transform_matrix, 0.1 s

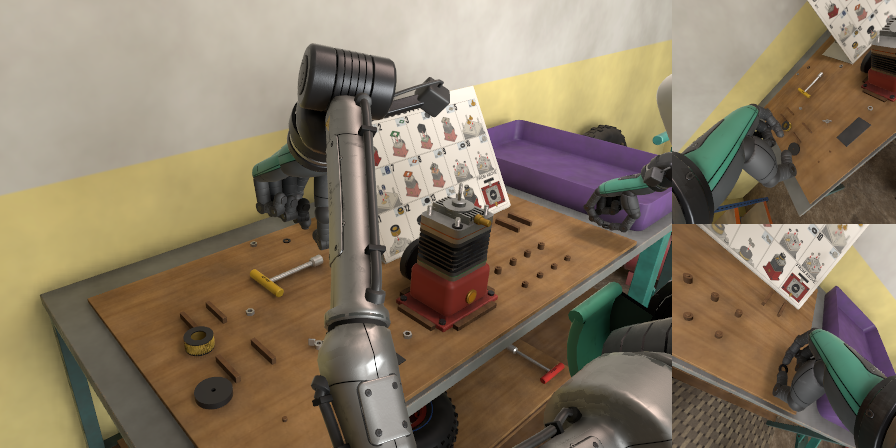R 409 -415 48, 3 1 -100, 100 0 3, 5, tips 18 32 106, 18 59 108, 6 45 62, -10 42 56, -22 41 51. L 415 349 284, 0 0 -100, -98 21 0, 12, tips 17 -28 106, 18 -66 108, 6 -44 74, -10 -40 66, -22 -39 59. Base. Camera -16 669 578, 68 -57 -46, -64 -77 1
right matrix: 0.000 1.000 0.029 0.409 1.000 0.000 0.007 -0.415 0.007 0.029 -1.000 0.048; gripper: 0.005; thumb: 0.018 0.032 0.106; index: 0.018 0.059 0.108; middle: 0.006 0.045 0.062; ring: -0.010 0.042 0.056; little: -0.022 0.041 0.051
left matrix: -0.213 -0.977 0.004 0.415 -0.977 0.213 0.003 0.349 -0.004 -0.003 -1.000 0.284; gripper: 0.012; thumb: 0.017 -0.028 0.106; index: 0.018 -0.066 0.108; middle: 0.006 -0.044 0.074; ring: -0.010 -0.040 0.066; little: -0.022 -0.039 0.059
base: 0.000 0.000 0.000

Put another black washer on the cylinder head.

right matrix: 0.008 1.000 0.025 0.415 1.000 -0.008 0.009 -0.362 0.010 0.025 -1.000 0.072; gripper: 0.000; thumb: 0.018 0.034 0.104; index: 0.019 0.055 0.106; ring: -0.010 0.041 0.057; little: -0.021 0.041 0.051
left thumb: 0.017 -0.027 0.106; middle: 0.006 -0.044 0.073; ring: -0.010 -0.040 0.065
